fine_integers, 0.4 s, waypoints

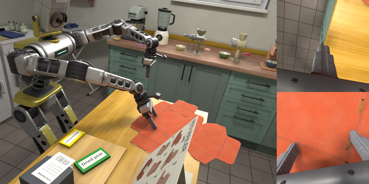R 666 -41 19, 55 11 -83, 20 -98 0, 100. L 541 253 131, 0 0 -100, -8 -100 0, 0. Base. Camera 773 -940 648, -20 86 -47, 96 28 10
66604,-4103,1853,-29379,-2895,-8939,10002,54126,25271,13063,31377,-1206,-33,0,0,0,0

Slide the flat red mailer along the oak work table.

59111,-3599,802,-30064,-4077,-5751,10000,54208,25255,13072,31378,-1208,-41,7,-2,1,-3
